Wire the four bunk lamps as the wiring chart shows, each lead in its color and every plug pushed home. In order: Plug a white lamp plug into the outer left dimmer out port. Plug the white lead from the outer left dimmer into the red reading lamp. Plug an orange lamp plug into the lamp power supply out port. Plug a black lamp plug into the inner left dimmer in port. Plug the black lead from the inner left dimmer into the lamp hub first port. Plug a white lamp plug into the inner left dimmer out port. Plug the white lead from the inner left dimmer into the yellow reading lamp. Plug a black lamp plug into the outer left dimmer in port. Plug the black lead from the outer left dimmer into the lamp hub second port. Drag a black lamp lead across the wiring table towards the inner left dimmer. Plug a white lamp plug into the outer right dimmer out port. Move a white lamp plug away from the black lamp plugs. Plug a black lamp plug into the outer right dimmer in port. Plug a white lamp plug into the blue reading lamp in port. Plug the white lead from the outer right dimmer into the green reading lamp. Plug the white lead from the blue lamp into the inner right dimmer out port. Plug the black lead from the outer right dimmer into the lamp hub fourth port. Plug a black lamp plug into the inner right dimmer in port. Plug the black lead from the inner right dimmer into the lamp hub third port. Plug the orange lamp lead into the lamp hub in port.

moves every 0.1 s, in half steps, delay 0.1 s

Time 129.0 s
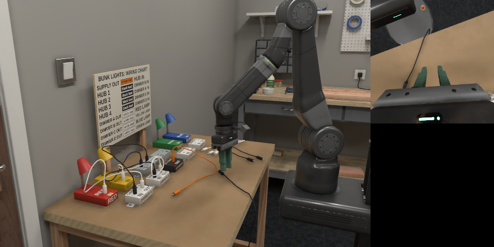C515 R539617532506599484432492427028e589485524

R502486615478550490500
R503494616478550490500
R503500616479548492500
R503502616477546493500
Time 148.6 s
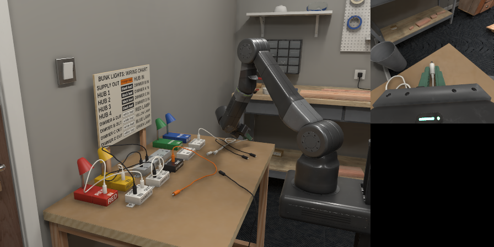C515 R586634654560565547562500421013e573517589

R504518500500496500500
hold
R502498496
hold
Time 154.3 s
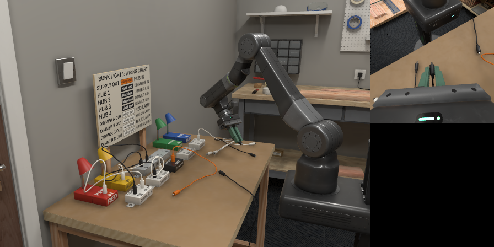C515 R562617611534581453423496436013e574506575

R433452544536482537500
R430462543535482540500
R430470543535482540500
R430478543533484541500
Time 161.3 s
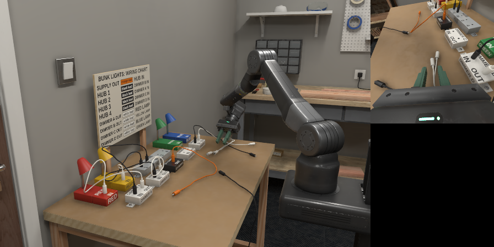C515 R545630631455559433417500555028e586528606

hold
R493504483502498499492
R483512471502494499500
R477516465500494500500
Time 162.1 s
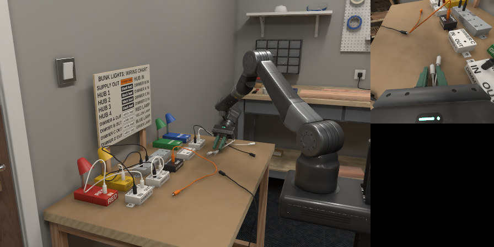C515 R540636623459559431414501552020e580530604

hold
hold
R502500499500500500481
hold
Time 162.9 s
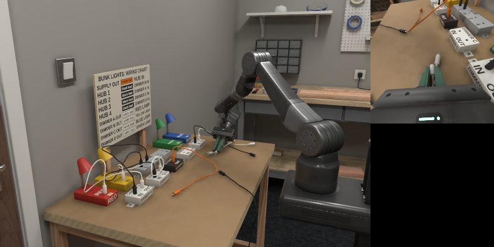C515 R540637622459559431414500552013e580530604

hold
hold
R498470501504498500500
R496440505510496497500
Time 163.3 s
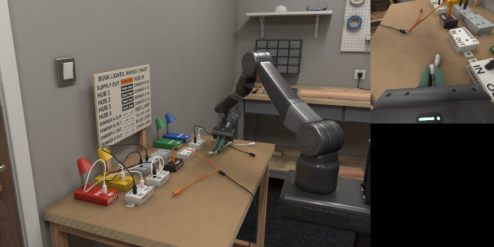C515 R539635623459560431414500551012e580528603

R487416514523492491500
R476404526534486487500
R465404539545482485500
R460416547549480485500
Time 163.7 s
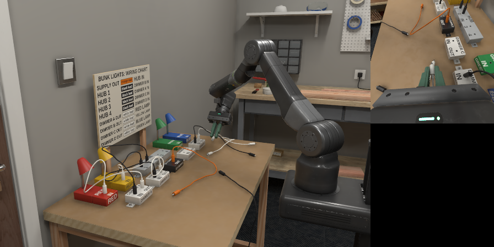C515 R534615629471578445410496542012e579514590

R454430552551480484500
R452442556552480486500
R451456559553480488500
R452464560553480488500
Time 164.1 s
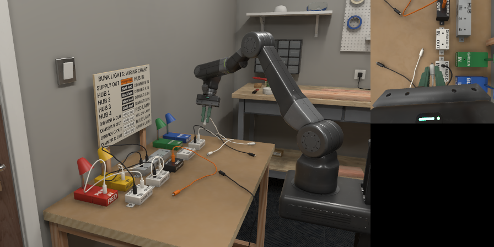C515 R524603641487596476404493526013e573510580

R449476560553480488500
R449486560554480489500
R449498560555480491500
R452510560556480493500
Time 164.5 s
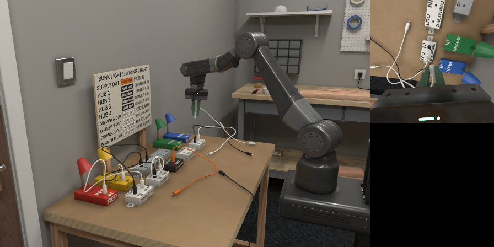C515 R513599655496599514400495508013e566511575

R453530558556480493500
R455550554555480496500
R462572546549482497500
R473586532540484497500
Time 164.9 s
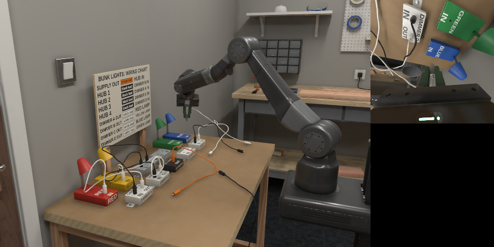C515 R504606666496588547400498494013e560515574

R484582516523490500500
R494564506
R503542501503498501500
R503524498
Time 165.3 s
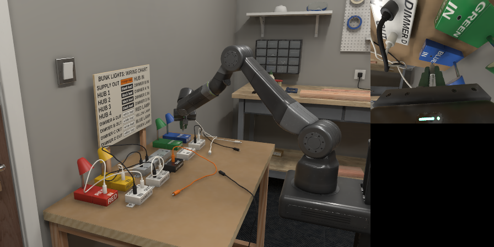C515 R500623670493581559401500488013e554523578

R502510496500500500500
hold
hold
R502498499
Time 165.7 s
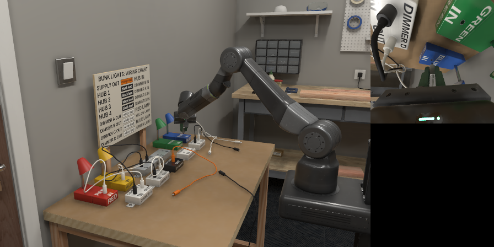C515 R500624670493581559401500488013e554524579

R502498499
R502504499
R504510500
R503512501
R502510499
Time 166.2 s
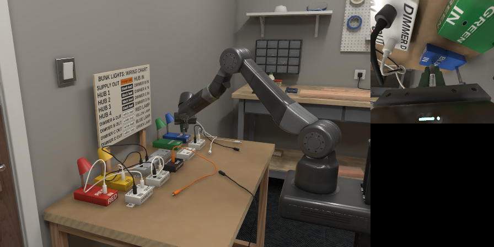C515 R501626670493581559401500488013e553525579

R501510497
R501512497
R503516498
R503518498
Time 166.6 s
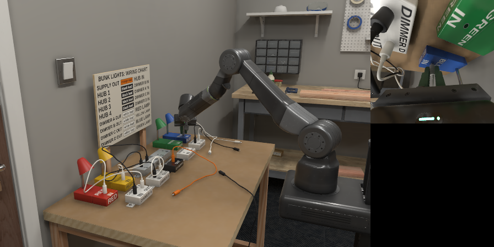C515 R500628670493580559401500488013e553526580

R503520498
R503520498
R503508498
R503502498
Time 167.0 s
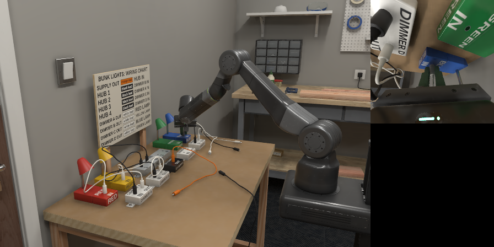C515 R500629670493580560401500488013e552527580

R503498498
R503496498
hold
hold
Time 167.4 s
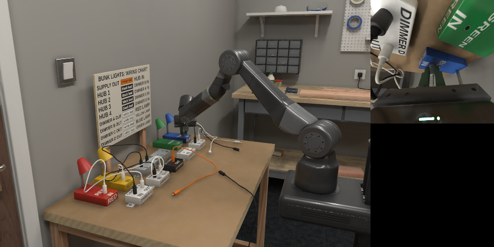C515 R500629670493581559401500488013e553526580

R503496498500500500515
hold
hold
hold
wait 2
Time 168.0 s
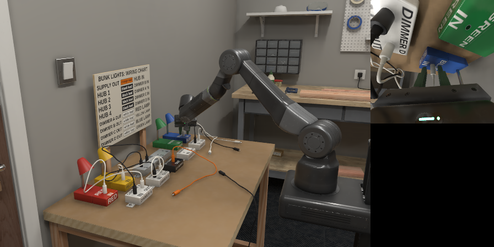C515 R501629670493581559401500488028e553526580

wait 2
R503476482
R505450465
R508420451495502499500
R513408446486504499500
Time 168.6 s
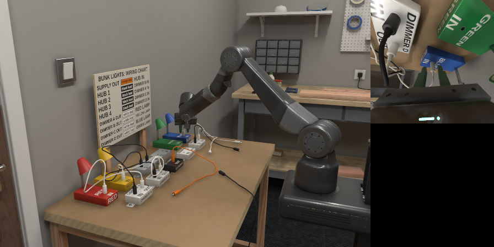C515 R501623667493581559401500488028e554522577

R525412448470510501500
R536430451454514501500
R540454453445514502500
R544474456444514503500
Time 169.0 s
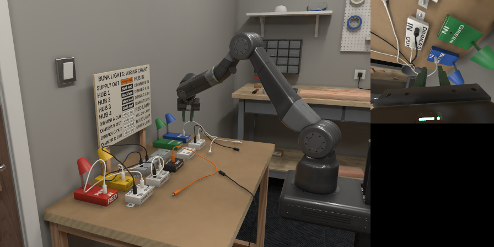C515 R508605655496593537400497496028e564509570

R546492459444516503500
R548504463444516503500
R550516466443516505500
R551524468444516507500
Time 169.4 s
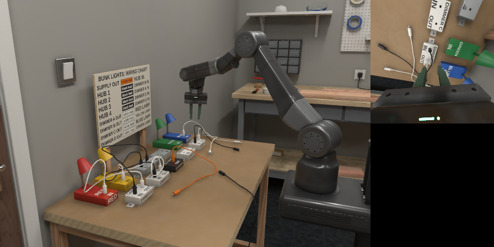C515 R516603647496600502400496507028e567510575

R551532468444516507500
R548540467444516507500
R546548468445514509500
R543552470446514511500
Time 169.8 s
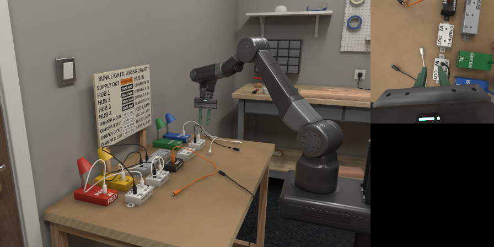C515 R527610640489592462402497521028e571516587

R536556470449516511500
R527558470457514509500
R516554477471508505500
R508542482486504504500
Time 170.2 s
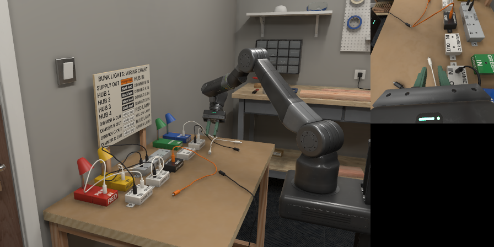C515 R534623634477571434405499533028e575528600

R503524489494502501500
R501506495
hold
hold
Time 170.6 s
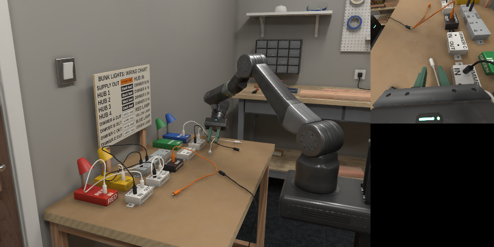C515 R535629632474566429406501534028e575532603

R497508483
R491518468
R487522461501502502500
R486524464
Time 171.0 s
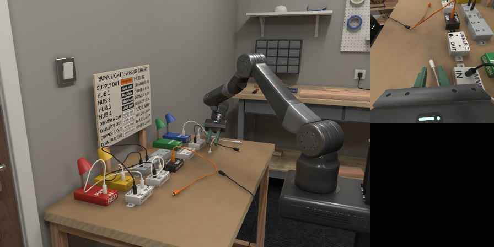C515 R534632628474566429406500534028e573531602

R491528473500502500500
R494528482
R498518492
hold
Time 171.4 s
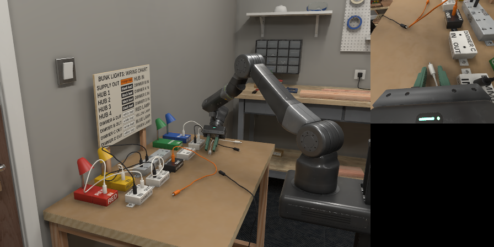C515 R532637623473566429407500536028e571533602

hold
R502498499502500499473
hold
hold
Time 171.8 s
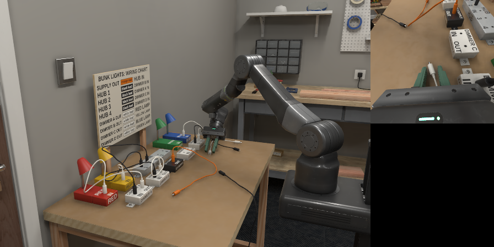C515 R532638623474566430407500536028e571533602

R501498497
hold
hold
hold
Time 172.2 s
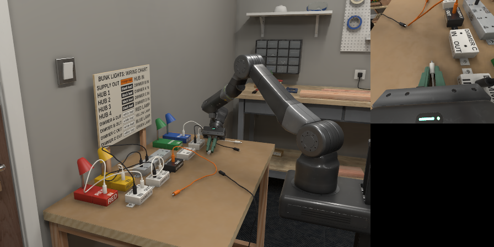C515 R532638623474566430407500536013e571533601

hold
R499472498503498501500
R494446501509496499500
R484424505525494495500
R474416511539490491500
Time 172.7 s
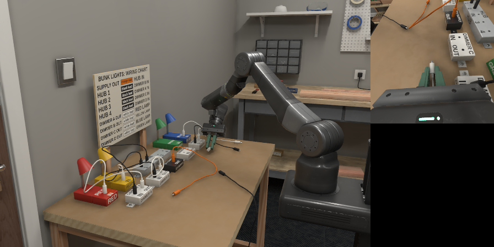C515 R531632624475568432406499534013e572529599

R463418517547486489500
R457430521550486490500
R450442522551486491500
R449452523552486490500
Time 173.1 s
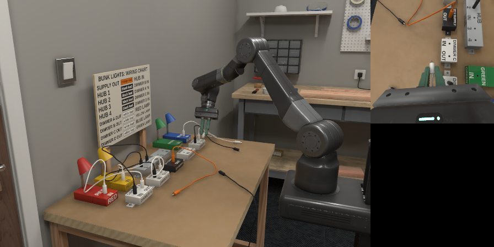C515 R522614628487591460403496524013e569512580

R447460524553486492500
R447468524554486494500
R448478526554486494500
R446486527553486495500
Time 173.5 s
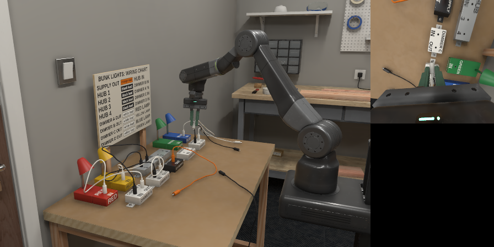C515 R510606634495600497401495511013e565507568

R446494527553486495500
R448504526554486497500
R450518525555486498500
R451530524555484498500
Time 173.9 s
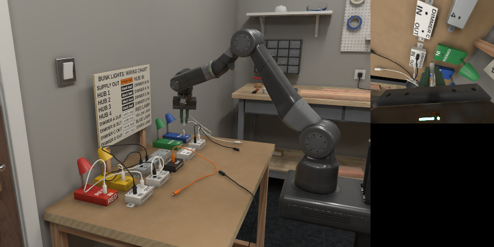C515 R498605640497593536400497499013e558509562

R458548520550486499500
R467564515541488499500
R481564507523492500500
R494556501510496501500
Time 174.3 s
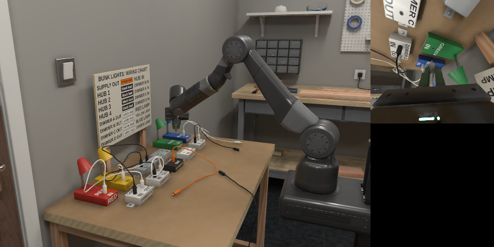C515 R490614644494578562401500490013e552515562

R503538501
R503522501
hold
hold
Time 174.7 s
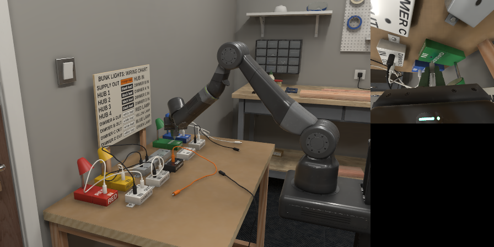C515 R489623644492575565401500488013e548519565

R501500497
hold
hold
hold
